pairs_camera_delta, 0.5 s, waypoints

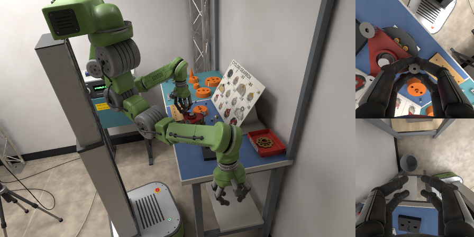R 176 253 719, 20 80 57, -97 25 -1, 25, tips 18 -20 146, 18 21 147, -18 21 147, -18 -20 147. L 34 -48 1213, 11 82 56, -76 -29 58, 0, tips 19 5 147, 18 -6 147, -18 -6 146, -18 5 147. Base. Camera 759, -11 -82 -56

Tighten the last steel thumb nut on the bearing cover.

R: position x=+0 y=+0 z=+0 rotation rx=-0.1 ry=+0.0 rz=+0.0 index index_x=+0 index_y=+0 index_z=+0 middle middle_x=+0 middle_y=+0 middle_z=+0 ring ring_x=+0 ring_y=+0 ring_z=+0 | L: position x=+0 y=+0 z=+0 rotation rx=+7.1 ry=+54.9 rz=+37.4 thumb thumb_x=-1 thumb_y=-9 thumb_z=-4 index index_x=+0 index_y=+15 index_z=-7 middle middle_x=+0 middle_y=+14 middle_z=-6 ring ring_x=+0 ring_y=-15 ring_z=-7 | base forward=+0 left=+0 turn_left=+0.0
